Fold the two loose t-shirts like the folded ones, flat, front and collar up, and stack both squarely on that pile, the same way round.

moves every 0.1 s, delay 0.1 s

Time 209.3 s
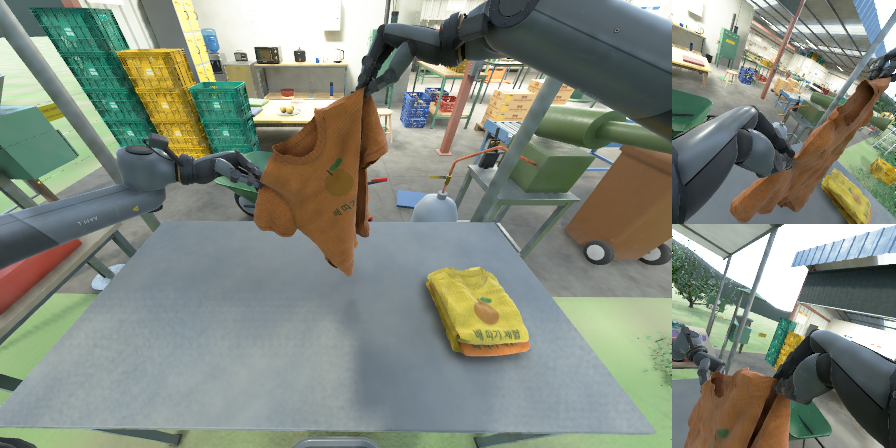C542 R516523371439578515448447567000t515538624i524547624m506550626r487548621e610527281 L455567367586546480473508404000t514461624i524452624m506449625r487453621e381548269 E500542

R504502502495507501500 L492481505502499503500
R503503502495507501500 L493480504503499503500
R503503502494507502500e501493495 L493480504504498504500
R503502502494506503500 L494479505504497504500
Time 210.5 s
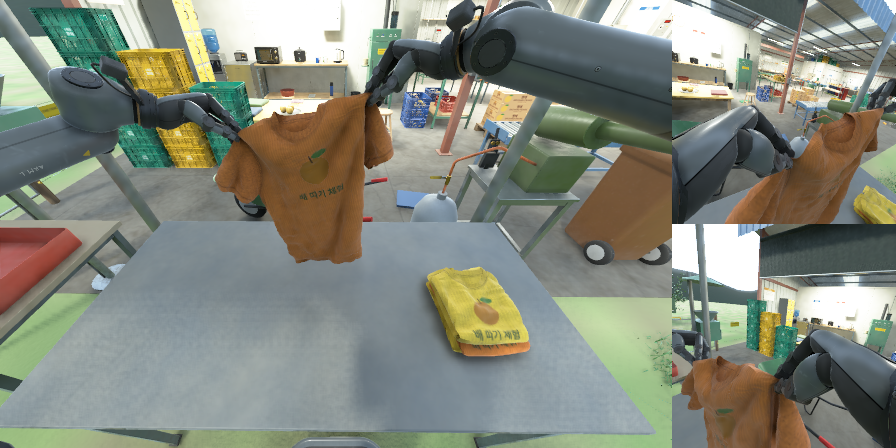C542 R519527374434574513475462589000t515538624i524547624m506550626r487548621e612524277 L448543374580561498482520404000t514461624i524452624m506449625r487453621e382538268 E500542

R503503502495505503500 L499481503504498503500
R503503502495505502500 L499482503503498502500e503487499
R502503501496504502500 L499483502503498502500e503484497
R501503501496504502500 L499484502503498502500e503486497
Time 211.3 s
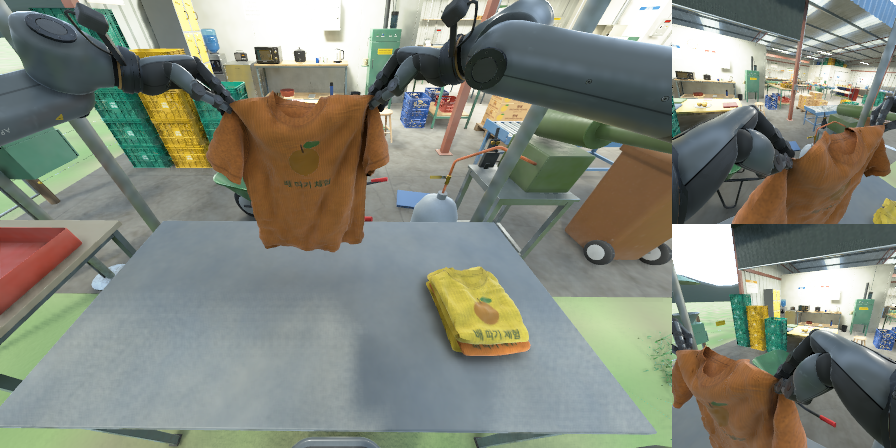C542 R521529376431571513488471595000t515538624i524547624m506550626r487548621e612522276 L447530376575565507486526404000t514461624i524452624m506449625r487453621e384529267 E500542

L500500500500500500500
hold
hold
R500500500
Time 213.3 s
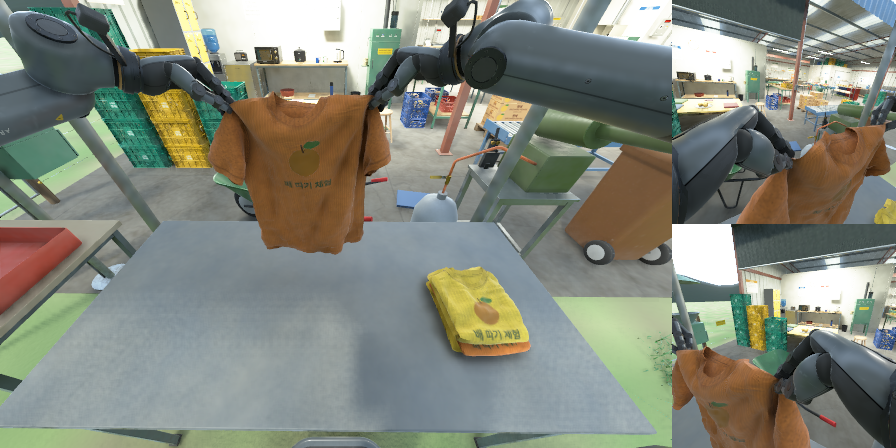C542 R521529376431571513488471595000t515538624i524547624m506550626r487548621e612522276 L447530376575565507486526405000t514461624i524452624m506449625r487453621e384529267 E500542

hold
hold
hold
hold
hold
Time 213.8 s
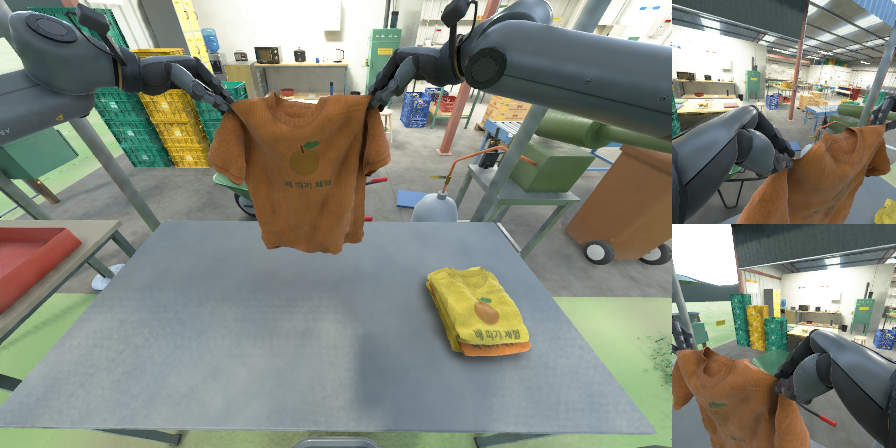C542 R521529376431571513488471595000t515538624i524547624m506550626r487548621e612522276 L447530376575565507486526405000t514461624i524452624m506449625r487453621e384529267 E500542

hold
R501501505500502501500 L500501505501499500500
R501502511501505500500 L499502511501498500500
R500503515501507500500 L499503515501497500500
R500504517501507500500 L499504518501497501500
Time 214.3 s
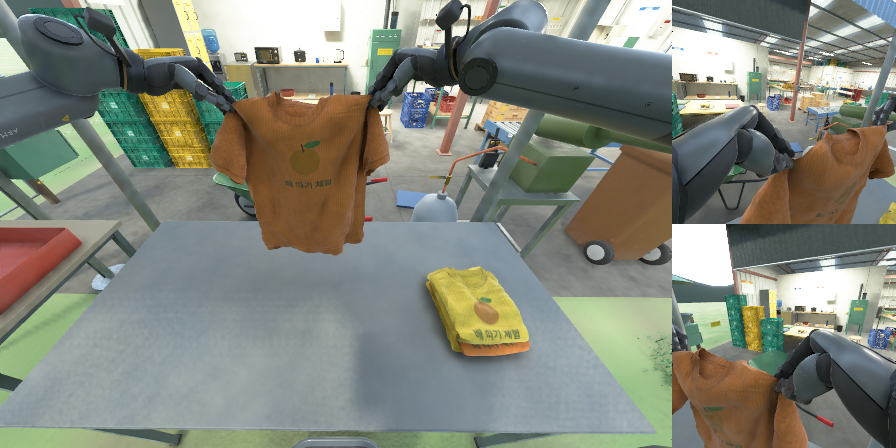C542 R521530379432571517492470595000t515538624i524547624m506550626r487548621e611522277 L447530379575565509488527405000t514461624i524452624m506449625r487453621e385529269 E500542

R500504518501507500500 L499504519501497501500
R501504519501508500500 L499503519501497500500
R501503519501509500500 L499503519501496500500
R501504521502510500500 L499504520502496501500
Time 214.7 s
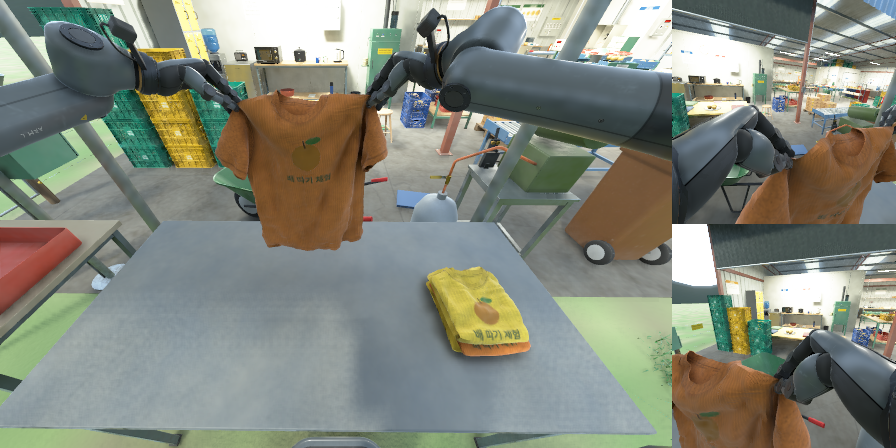C542 R521532388434571525503469595000t515538624i524547624m506550626r487548621e608523281 L446532388574566513492528404000t514461624i524452624m506449625r487453621e387530274 E500542

R501504521502510500500 L499504522502496501500
R501504521501509500500e490501512 L499505522501496500500
R501504522501509500500e489501512 L499505522502496500500
R500504521502509500500 L499504521502496501500
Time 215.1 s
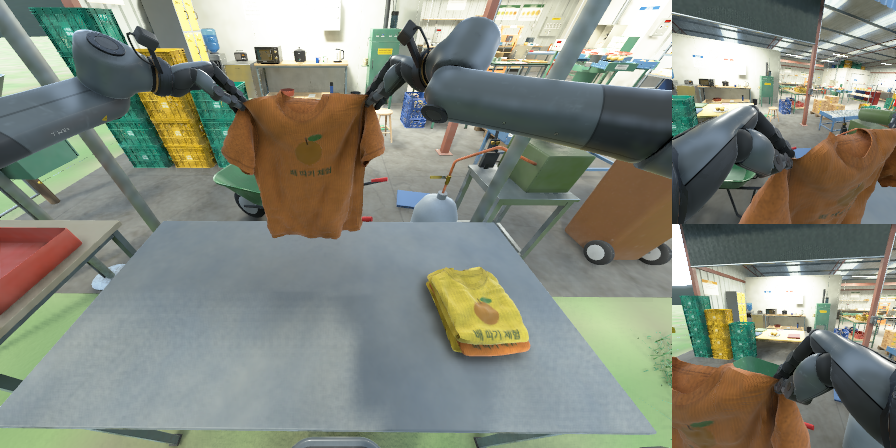C542 R522534397439571535516468593000t515538624i524547624m506550626r487548621e604524286 L446534397573566519497530405000t514461624i524452624m506449625r487453621e391532280 E500542

R500504519502509500500 L499504520501496501500
R501503519501509500500 L500503519501496501500
R501503518501508500500 L500503518502496500500
R500503517501507499500 L499503517502496500500
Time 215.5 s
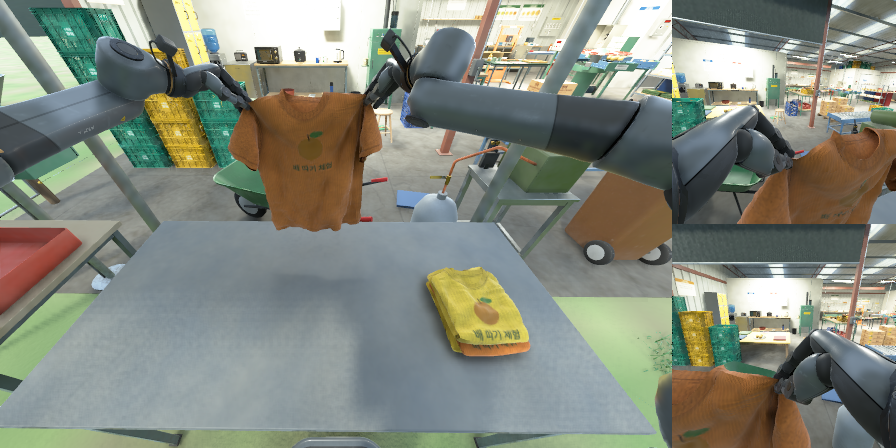C542 R522536407444570544528466590000t515538624i524547624m506550626r487548621e599526292 L446536407571566524502532405000t514461624i524452624m506449625r487453621e396533286 E500542

R500503515501507499500 L499503515
R500502512501506500500 L499502512501498501500
R501501506 L500502507
R501499501501501500500
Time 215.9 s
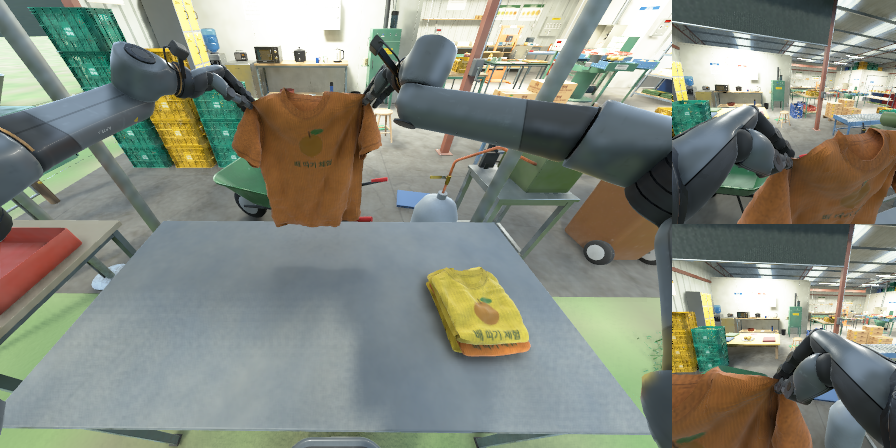C542 R523537413449570550536465587000t515538624i524547624m506550626r487548621e594528296 L445538413570566528505534406000t514461624i524452624m506449625r487453621e400534291 E500542

hold
hold
hold
hold
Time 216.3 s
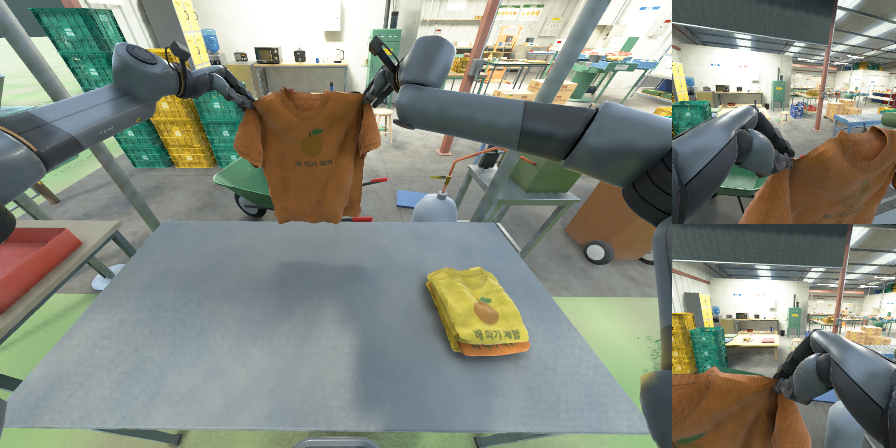C542 R523537413449570550536464586000t515538624i524547624m506550626r487548621e594528297 L445538413569566528506534406000t514461624i524452624m506449625r487453621e400534292 E500542

R500501501 L499500501
L499499501
R500500500
hold
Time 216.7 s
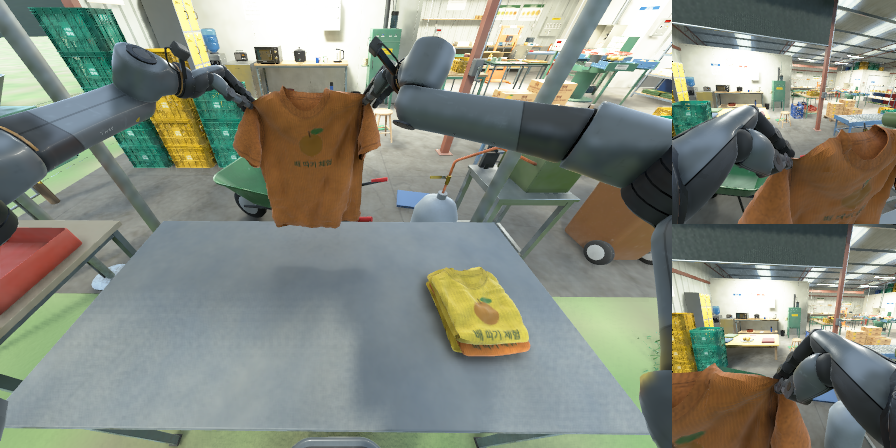C542 R523537413449570550536464586000t515538624i524547624m506550626r487548621e594528297 L445538414569566528506534406000t514461624i524452624m506449625r487453621e400535292 E500542

hold
hold
hold
hold
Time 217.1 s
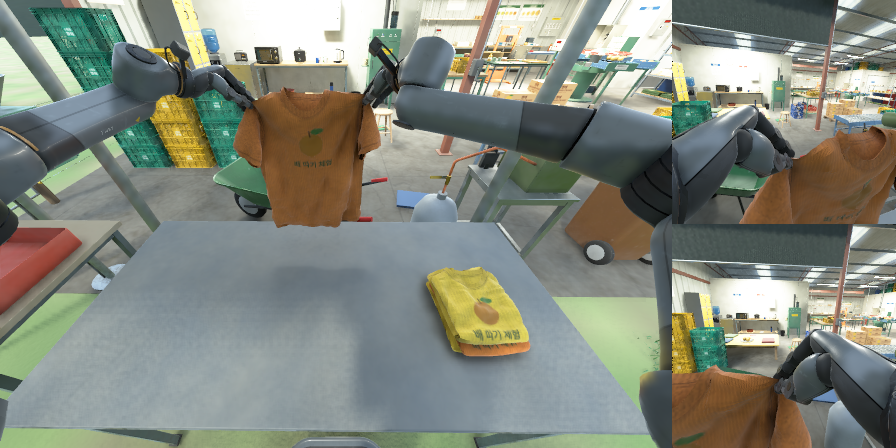C542 R523537413449570550536464586000t515538624i524547624m506550626r487548621e594529297 L445537414569566528506534406000t514461624i524452624m506449625r487453621e401535292 E500542

hold
hold
hold
hold
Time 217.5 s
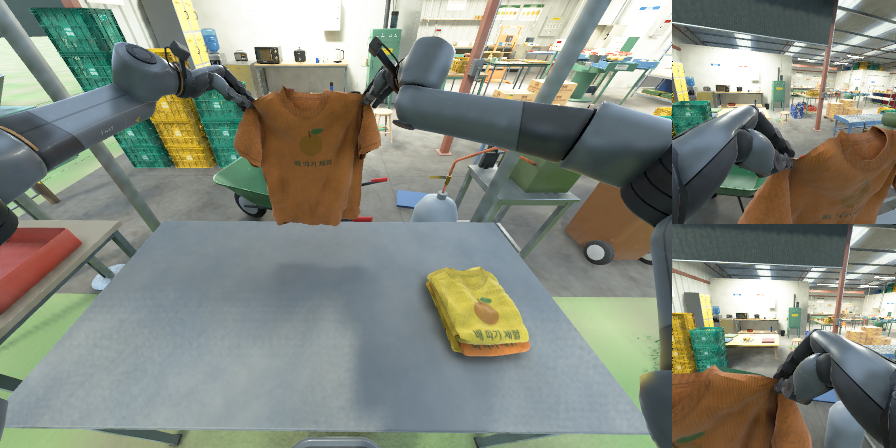C542 R523537413449570550536464586000t515538624i524547624m506550626r487548621e594529297 L445537413569566528506534406000t514461624i524452624m506449625r487453621e400535292 E500542

hold
hold
hold
hold
